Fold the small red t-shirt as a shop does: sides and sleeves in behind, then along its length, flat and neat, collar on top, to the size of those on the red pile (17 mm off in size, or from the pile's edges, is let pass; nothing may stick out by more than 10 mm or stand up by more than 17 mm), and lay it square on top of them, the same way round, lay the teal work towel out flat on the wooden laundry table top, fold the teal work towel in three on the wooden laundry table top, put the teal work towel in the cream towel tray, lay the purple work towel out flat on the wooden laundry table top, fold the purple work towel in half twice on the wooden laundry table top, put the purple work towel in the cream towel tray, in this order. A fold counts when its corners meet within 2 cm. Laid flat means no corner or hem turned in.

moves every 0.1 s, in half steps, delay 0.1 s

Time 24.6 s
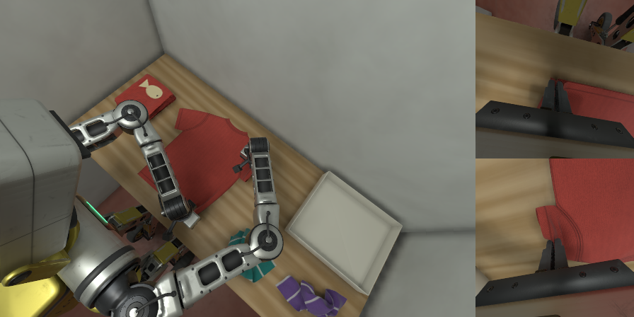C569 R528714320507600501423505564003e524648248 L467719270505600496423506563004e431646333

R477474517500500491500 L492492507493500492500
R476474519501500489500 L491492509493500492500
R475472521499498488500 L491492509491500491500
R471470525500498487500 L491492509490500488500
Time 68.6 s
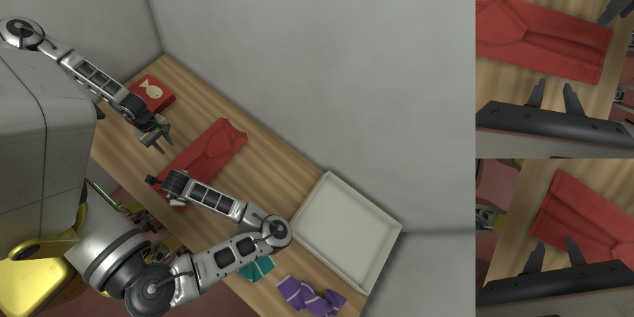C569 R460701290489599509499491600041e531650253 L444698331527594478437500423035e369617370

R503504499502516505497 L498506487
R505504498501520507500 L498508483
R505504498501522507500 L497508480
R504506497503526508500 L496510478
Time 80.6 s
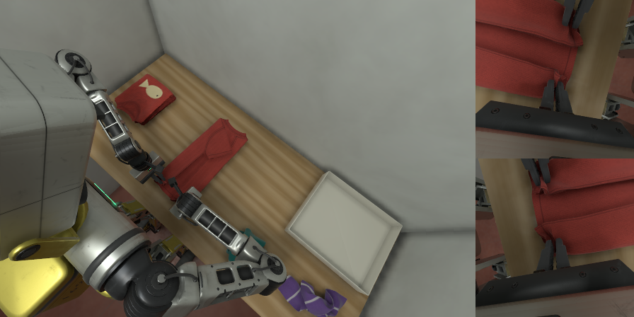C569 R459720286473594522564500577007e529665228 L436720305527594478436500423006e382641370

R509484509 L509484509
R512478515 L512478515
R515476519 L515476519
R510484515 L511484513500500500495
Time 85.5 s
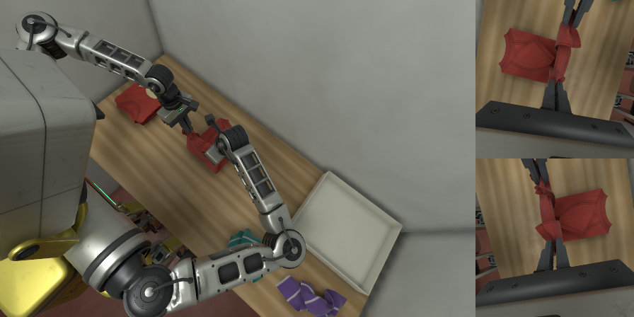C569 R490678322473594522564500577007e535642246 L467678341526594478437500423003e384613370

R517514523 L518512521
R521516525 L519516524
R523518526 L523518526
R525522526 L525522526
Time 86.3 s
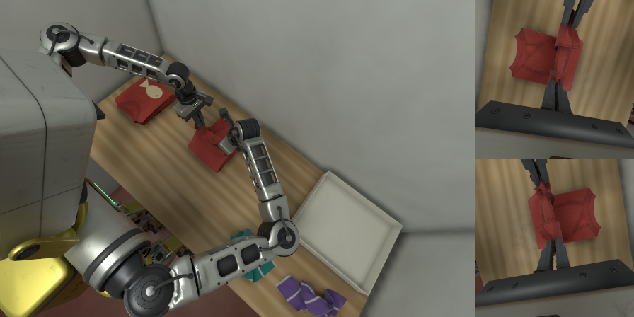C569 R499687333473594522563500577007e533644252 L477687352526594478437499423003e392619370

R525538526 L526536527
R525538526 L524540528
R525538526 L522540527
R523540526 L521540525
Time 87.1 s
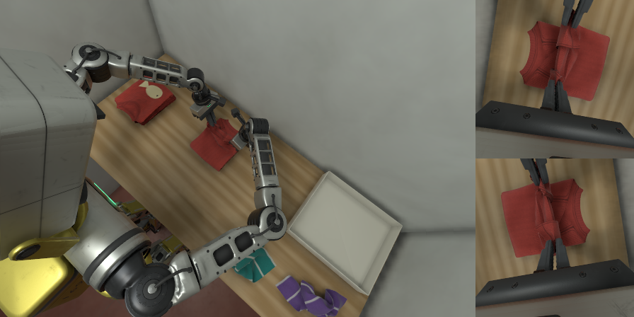C569 R509704344473594522563500577007e527650260 L487704363526594478437499423003e403631367

R514534516 L512534515
R512532515 L510530515
R510528512 L511528513
R507524508 L509524509
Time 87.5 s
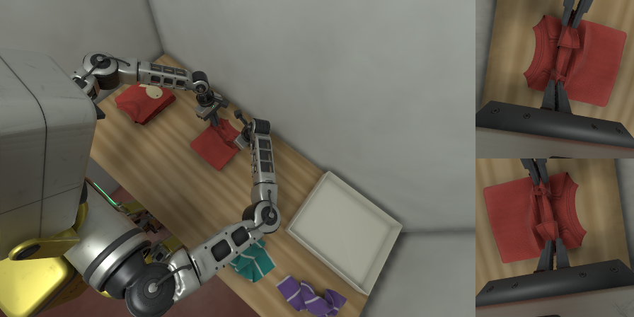C569 R512711348473594522563500577007e524653264 L490711366526594478437500423004e408636365

R506520505 L507520508
R503512504 L503512506
hold
hold
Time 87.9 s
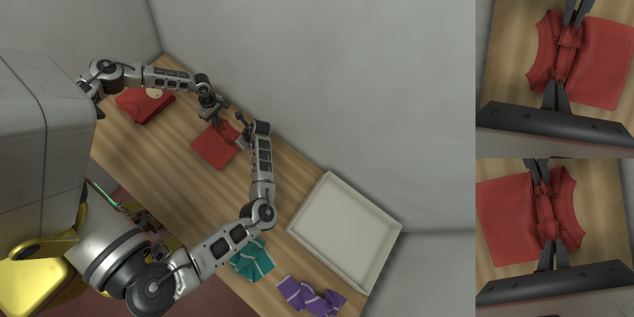C569 R513715349473594522563500577007e522654265 L491715368526594478437500423004e410640364

hold
L500500500
R502500501498500499507 L500500500500500500511
hold
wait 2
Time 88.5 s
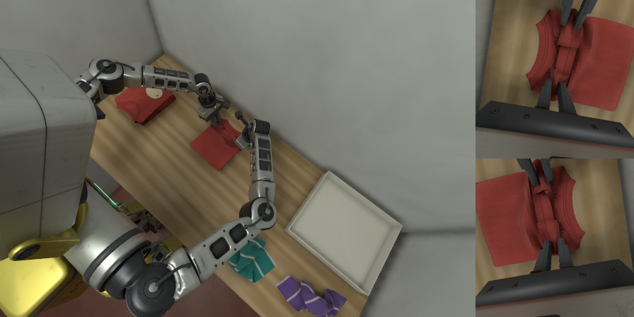C569 R513715349474594521564500577014e522654266 L491715368526594479437500423015e410639364

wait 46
R500500500500500500511 L500500500500500500511
hold
R502498501 L500498500
hold
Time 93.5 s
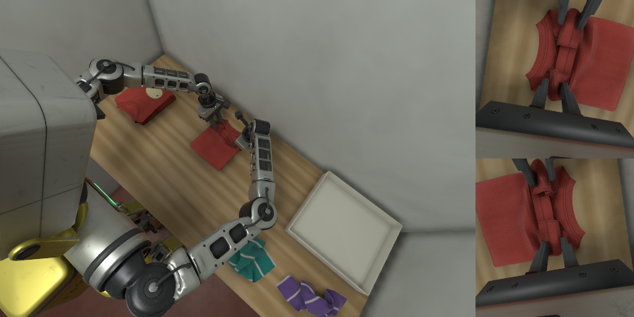C569 R513715349474594521564500577025e522654266 L491715368526594479437500423026e410639364

R499498502502500501505 L500498500500500500505
hold
R500496500 L500496500
R500492500 L500490500
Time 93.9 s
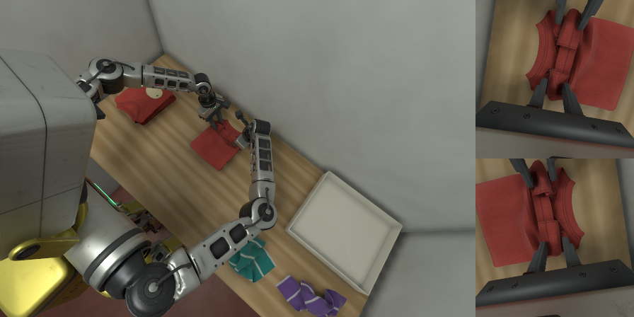C569 R513714349473594522564500577030e522654266 L491714368526594478437500423030e410639364

R500486500501502498500 L500486500501500498500
R499480497502502496500 L498482499
R499478497 L498480499504498497500
R498482499504500497500 L499480497
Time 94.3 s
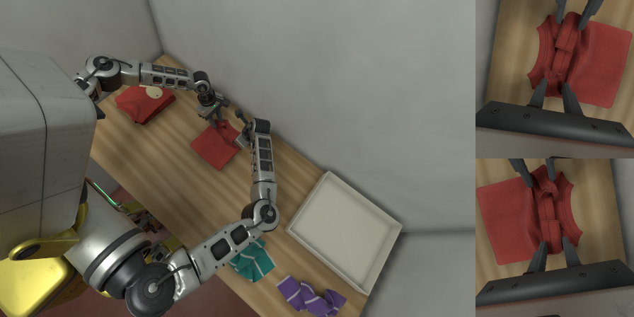C569 R513711349475594523564498577030e524653265 L491711368527594479437501422031e409638365

R497484496504502497496 L497484496504498497496
R495488493504502497500 L493488492504498497500e485482508
R489492487505502496490 L487492486505498496489e479476509
R485494481506502497500 L485492481505498496500e479478509
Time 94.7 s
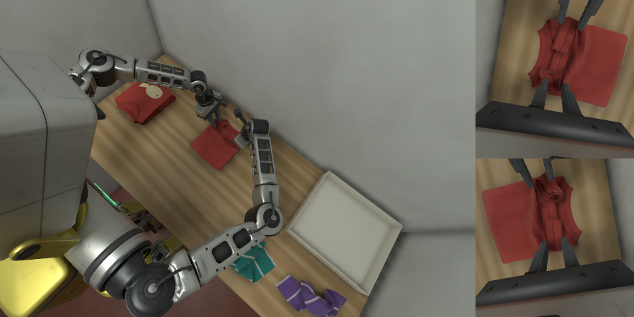C569 R512708348477594526565495576016e526652262 L490708366530594483438505421016e406634366

R482494479506502497493 L482494479506498497493e475482509
R482498479505504496500 L483496477507498495500
R483500480505504496500 L485500481505498494500
R485504481505502496500 L486504484505498496500
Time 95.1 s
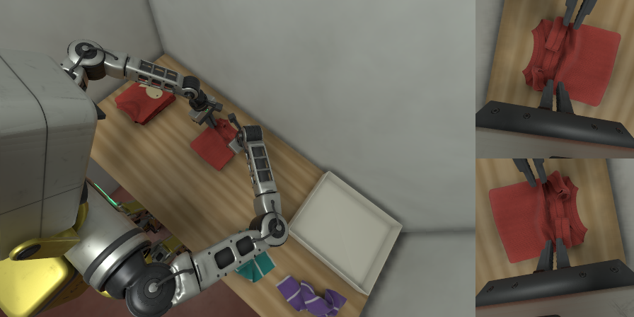C569 R509707344481593530566490574008e529652256 L486707362533594487440510421008e401630368

R486512484505502496492 L486512484504498497492
R488518485505502496500 L488518485504498497500
R488524485504502497500 L487524486505498496500
R488528485504502497500 L489528487505498496500
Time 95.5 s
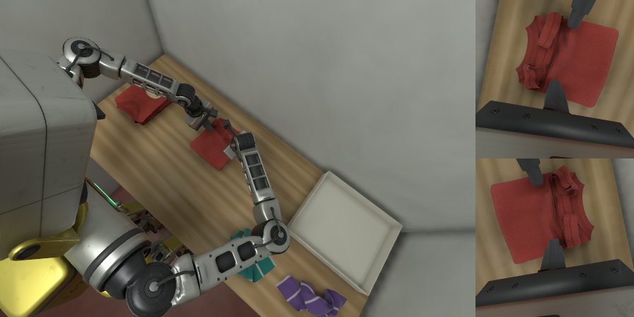C569 R506709340485593534567485572000e530654251 L483709358536593491441515420000e398629369

R491524491504500497500 L492524489
R496512495 L497512494
hold
R500500500
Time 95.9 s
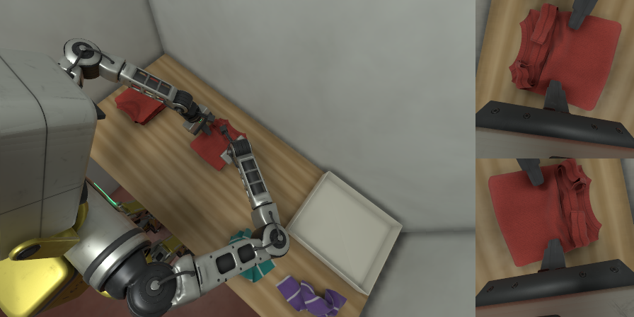C569 R504714338486592536567482572000e530656249 L482713356538592493442518420000e397630369

hold
R500502500 L500504500
R500506500 L500508500501498498500
R500512500501502498500 L500512500
R500516500 L498514499
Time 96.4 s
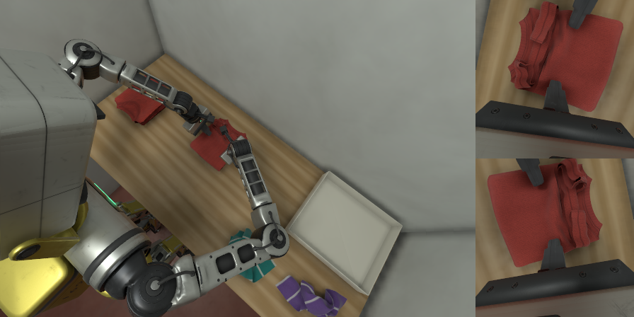C569 R504714338487592536567482572000e530656249 L482715356538592494443518420000e397631369

R498516499503500499500 L498514499503500499500
R498514499 L500512500
R498510499 L501508498
R500504500 L500504500
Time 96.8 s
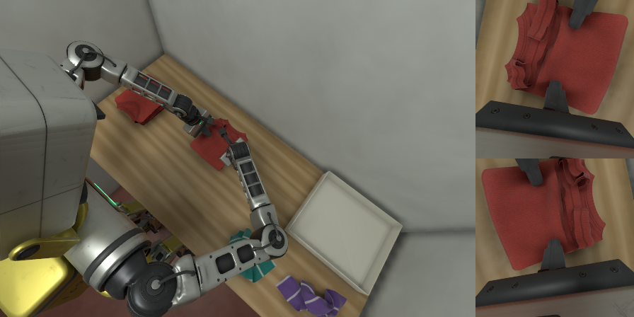C569 R504717338487592537568480571000e529658248 L481717356539592495443519420000e398632369

hold
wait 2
L500502500
R500502500 L502504501
L503504499
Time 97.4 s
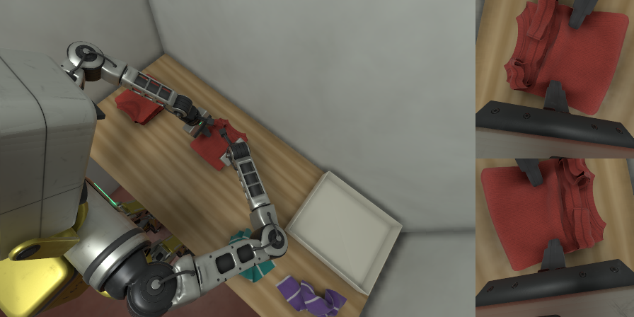C569 R504718338487592537568480571000e529658248 L481718356539592495443519420000e398632369

R500504500 L503504499
L502504501
R499502502 L502504501
R499502502
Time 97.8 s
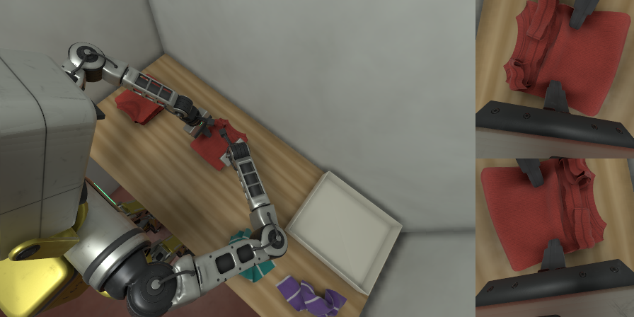C569 R504718338487592537568480571000e529658248 L482719356539592495443519420000e398633369

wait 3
R500504500 L500504500
R501504503500500500510 L500504500500500500510
R504504505500500500507 L503504504500500500507
R505502507500500500515 L505502507500500500507
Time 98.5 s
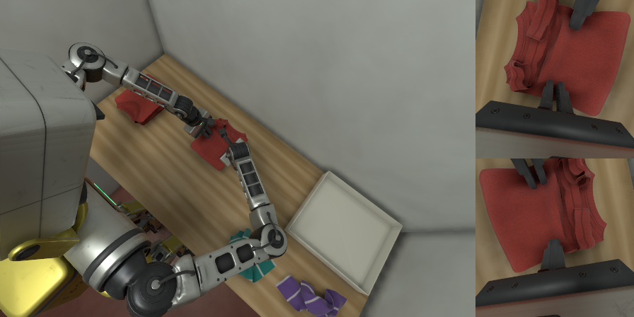C569 R504718338487592537568480571000e529658248 L482719356539592495443520420010e398633369

R506500510 L507502508
R507500508500500500511 L509502509500500500517
R509500509497500501500 L509502509499500502500
R509502509496500503510 L507504508498500504510
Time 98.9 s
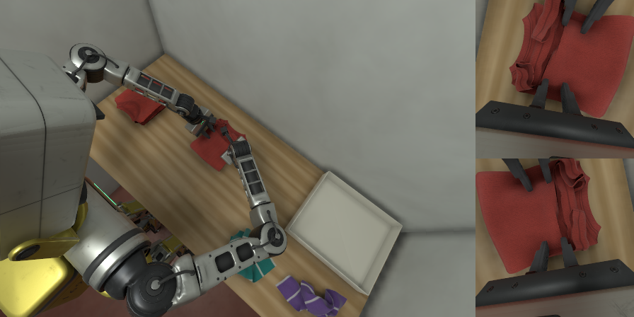C569 R505718339487592537568481571025e529658249 L483718358539592495443519420026e399633369

R510502512496498503500 L508504511496502503500
R508502511496498503510 L506504510495502504510
R508502511495498504500 L508504511495502504500
R509504509495498504510 L507506508495502504509
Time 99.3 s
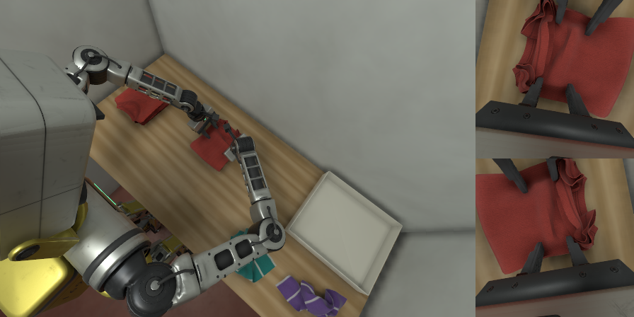C569 R507718342485593534567485572045e528658252 L485718360536593491442515420046e400634368

R511502510496498503500 L508504511496502503500
R509504509496498503510 L509504509496502503510
R510504512496498503500 L508504511496502503500
R508504511496498503510 L507506508496502503510
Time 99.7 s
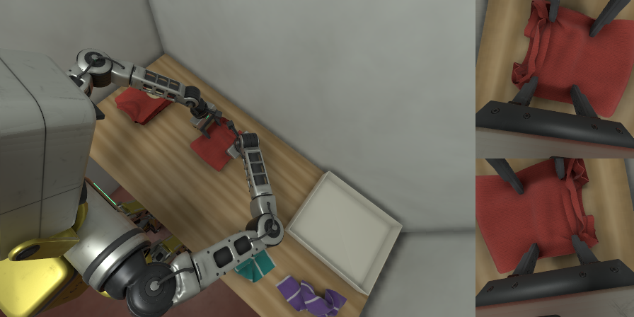C569 R508718343482593531567489574065e527657255 L486718362534593488441512420065e402636367

R511502510 L508504511498502504500
R509502509497498501510 L506504510498502504510
R510502512 L508504511
R508504511499500502510 L509506509499500502510
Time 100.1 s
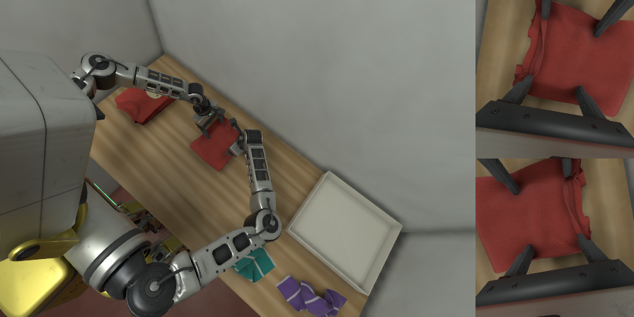C569 R510718345479594528566492575085e526657258 L488718364531594485439508421085e405638366

R509502509499500502500 L508504511499500502500
R509504509500498500510 L507504508499500502510
R510502512500500500500 L508504511
R509502509500500500505 L509504509500502500505
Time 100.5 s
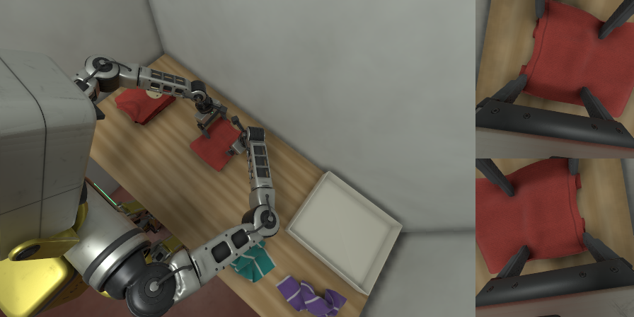C569 R511718347478594527565494575105e524656261 L490718366530594484439506421105e407639365

L505504507
R503502504
hold
hold
R503490504 L501492503
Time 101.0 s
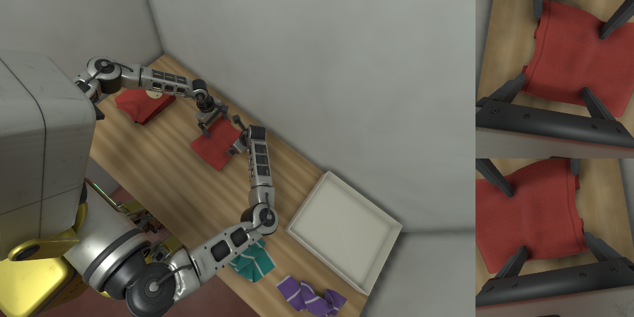C569 R512718348477594526565495575110e524656262 L490718366530594483438505422110e408640365

R502478505 L501478503
R502474505499498497500 L501474503
R501478503 L501476503
R501486503 L499484502499500502500
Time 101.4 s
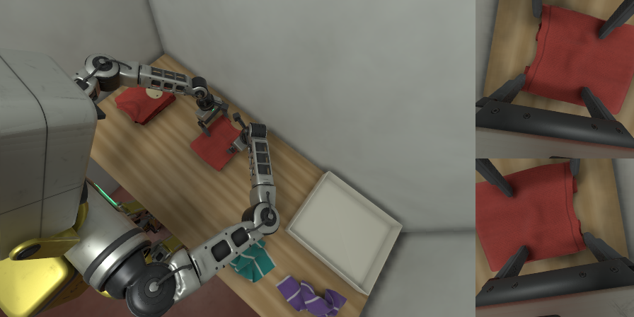C569 R512715349478594527565494576110e524655263 L491715367530594483438506422110e407638365

R503492504497500501484 L500490504501500503484
R504496505496500500500 L502496505501502503500
R506498505496498500464 L501500507500502504476
R507500504496498500500 L503502508499502506500
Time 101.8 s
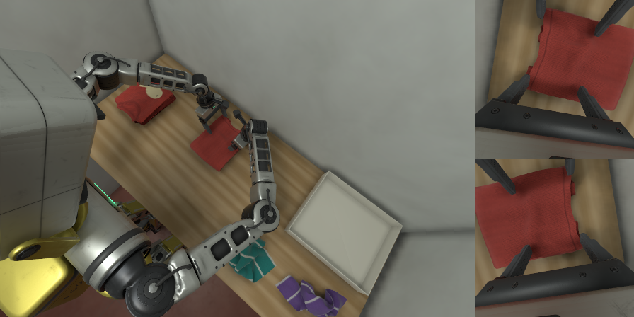C569 R513712350478595524565495576094e524653265 L491712368529594484438505422094e408636365

R507500504494498499485 L504500509499502506486
R509500505494500499500 L505500507499500506500
R509500505496500500500 L503500506498500504500
R505502503 L502502505
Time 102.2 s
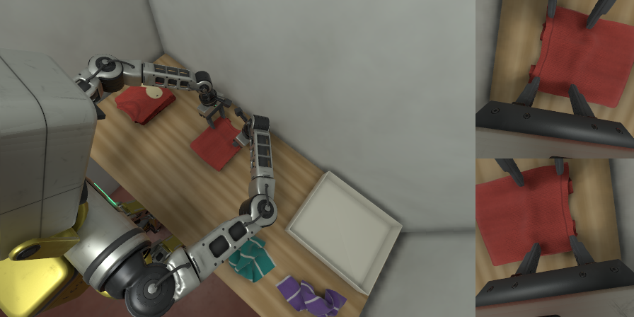C569 R515712350478596520564498577057e522652268 L491712369524595482437502422058e411637364

R503504504 L503504504499500502500
R501508503 L504508502
R502514501 L502512501
R500518500 L499518502
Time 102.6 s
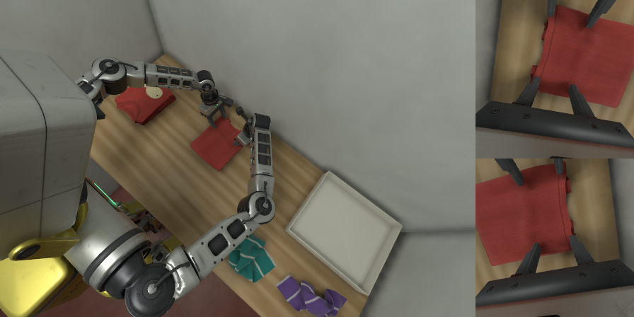C569 R515713351478596519564499577057e521652269 L492713370523596482437500423058e413638362

R500518500 L499518502
hold
L500504500
R500500500500500500497 L501502498502500501497
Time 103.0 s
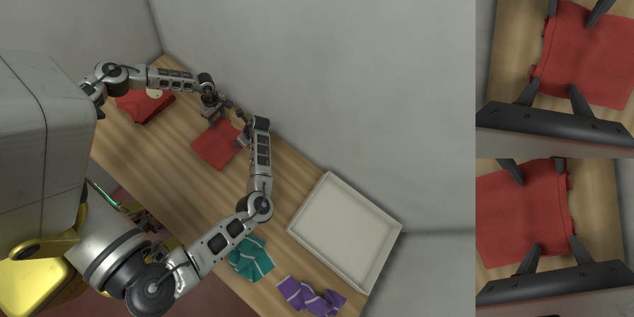C569 R516716351478596519564499577057e520653270 L492716371523596481437500422058e414640362

R500500500500500500496 L500500500502500501496
L500498500500500500508
R500500500500500500503
hold
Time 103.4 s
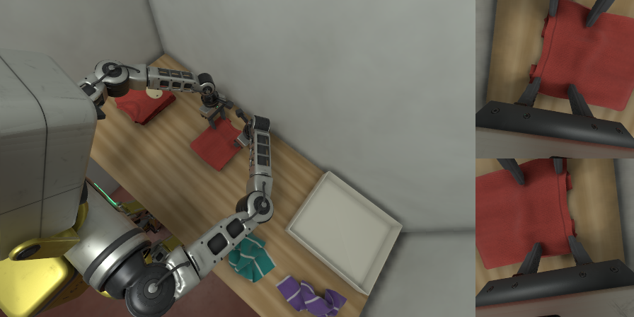C569 R516716351478596519564499577053e520653270 L492716371522596482437500422056e414640362

hold
hold
R498504499 L500504500
R495510497 L498512495
R495516497 L497516492
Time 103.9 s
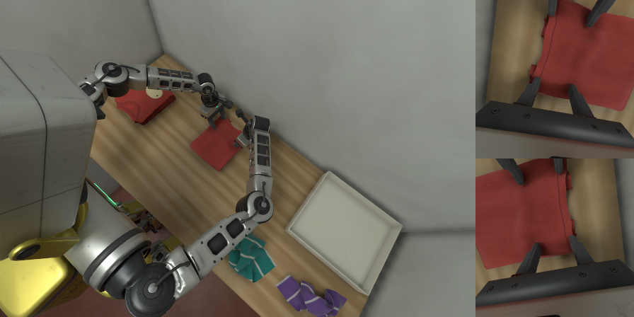C569 R515716351478596519564499577056e520653270 L492716371522596482437500422056e414640362

R496518498 L500518496
R497516501 L501516498
R497512501 L501510498
R497510501
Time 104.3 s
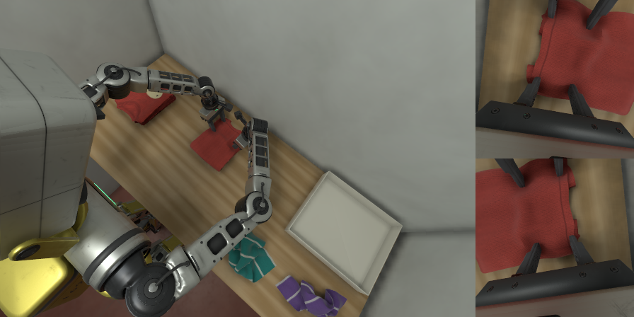C569 R515719351478596519564499577056e519655270 L492720370522596482437500422056e414642361

hold
R497506501
L501508498
R498508499500500500496 L501508498501502498497
R496506495 L498508495
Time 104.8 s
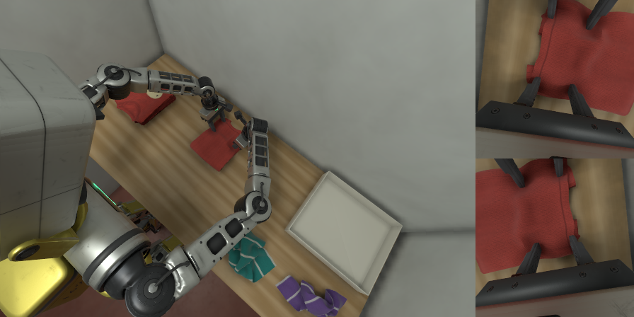C569 R515719351478596519564499577056e519655270 L492720369522596482437500423055e414642361

R494506495500500500496 L495508493500500500496
R494508495 L495508493500500500496
R494508495500500500496 L495508493500500500496
R493508492 L495508493500500500496
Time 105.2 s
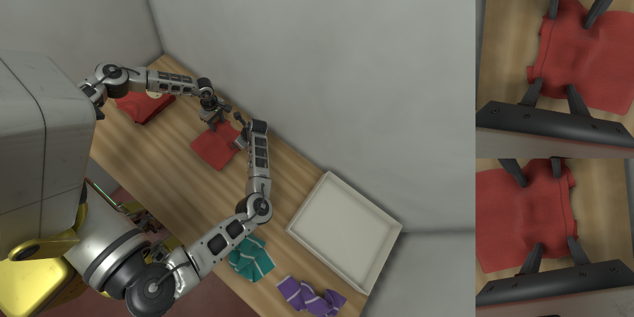C569 R514719350478596519564499577045e520655269 L491720368523596482436501423046e413642362

R493510492500500500496 L495508493500500500496
R493510492 L494510490500500500496
R493510492498500499496 L494510490500500500496
R493510492 L493510492499500502496
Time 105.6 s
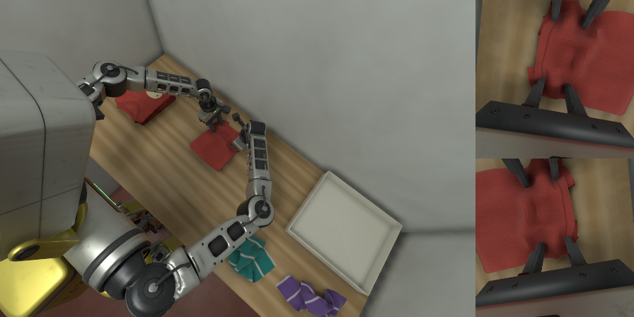C569 R513719349478596520564499577041e521655267 L490720367523596482436501423040e412641363

R493510492499500502496 L493510492499500502496
R494510490 L493510492500500500496
R495510493498500499496 L494510495500500500496
R496510495498500499500 L496510495499500502496
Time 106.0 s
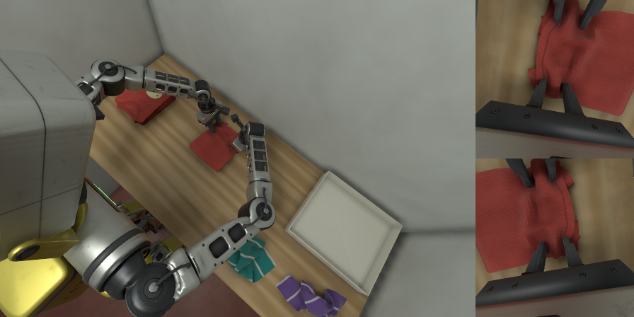C569 R512719348478596520564499577033e522656266 L489720366523596482437501423032e411641363

R497510496499500502496 L497510496499500502496
L496512498500500500496
R499512497498500499496 L498512499502500501496
L498510499
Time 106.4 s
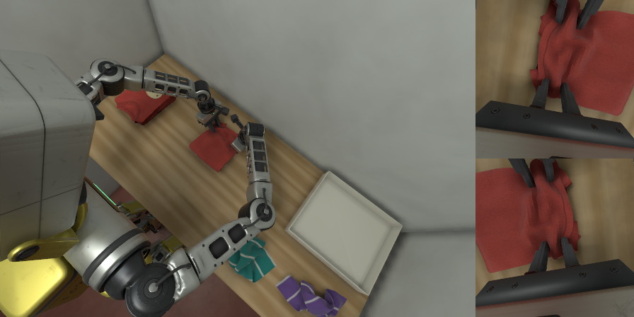C569 R511719347478596520564499577024e522656265 L489720365523596482437501423023e410641363

R499510497497500501496 L498510499499500502496
hold
R501510498500500500496 L499512502500500500496
hold
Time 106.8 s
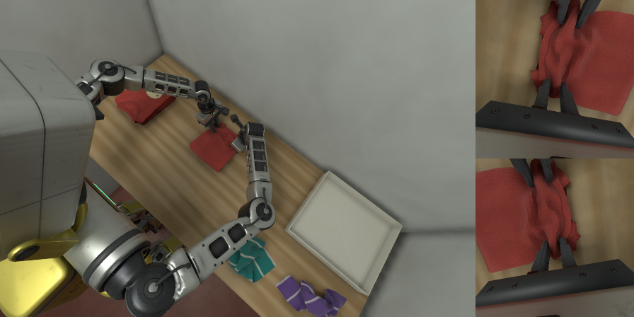C569 R511719347478596519564499577021e522656266 L489720365523596482437500423020e410641363

R499512497498500499496 L497510501500500500496
hold
R498512499497500501496 L500512500502500501496
hold
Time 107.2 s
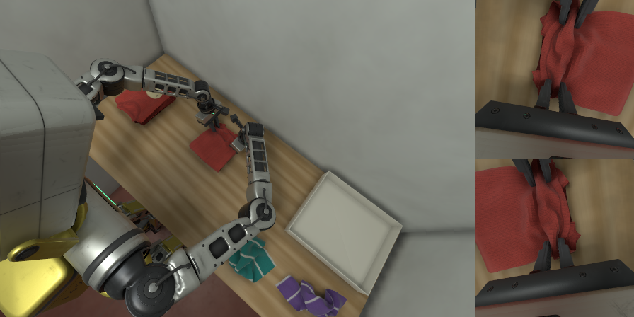C569 R511719347479596519564499577015e522656265 L489720365523595482437501423016e410641364

L497510501
hold
R499512497500500500497 L498512499499500502496
R501512498500500500497
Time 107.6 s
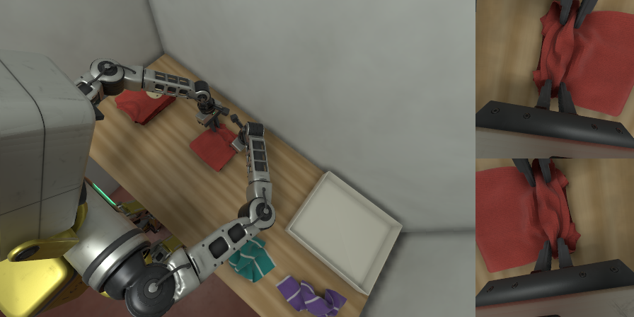C569 R511719347478596519564499577013e522656266 L489720365523596482437501423014e410640364

R501512498497500501497
L497512501500502500506
R499512497500500500497
R499510497
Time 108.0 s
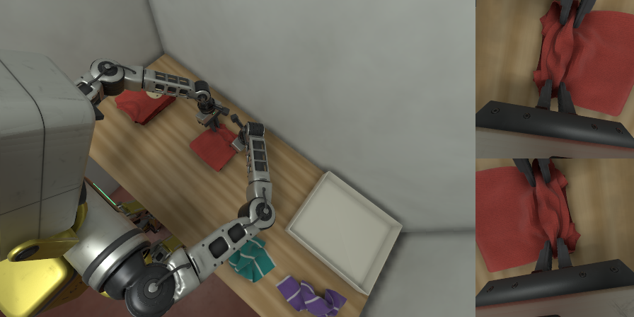C569 R511719347478596519564499577012e522656266 L489720365523596482436501423013e410641363

hold
hold
R501510498497500501497
hold
